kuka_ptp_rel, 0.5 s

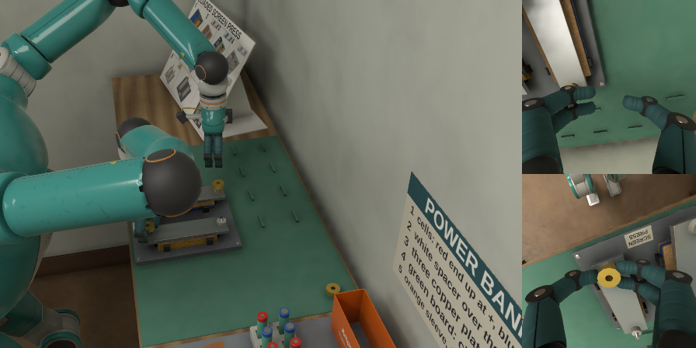R joints 125 53 -92 132 -84 72 -149, 341 -59 867, 1 1 -100, 30 95 1, 20, tips 0 -21 129, 12 17 130, -12 16 130. L joints 142 55 -119 99 -61 63 134, 516 123 904, 0 0 -100, 24 97 -1, 33, tips 0 26 130, 12 -24 130, -12 -24 131. Torso joints 395. Base. Camera 331 -1036 1690, 20 79 -58, 97 -24 1

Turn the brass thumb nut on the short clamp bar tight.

R: PTP_REL {A1 1.20, A2 -0.11, A3 -1.84, A4 -0.30, A5 0.45, A6 -1.56, A7 63.08}
R: GRIP(5.0)
R: SET_thumb({thumb_x 0.0, thumb_y -0.5, thumb_z -0.2})
L: PTP_REL {A1 -0.28, A2 -0.16, A3 -0.03, A4 -0.16, A5 -0.01, A6 -0.12, A7 -0.08}
L: GRIP(33.4)
SET_torso({t1 1.0})
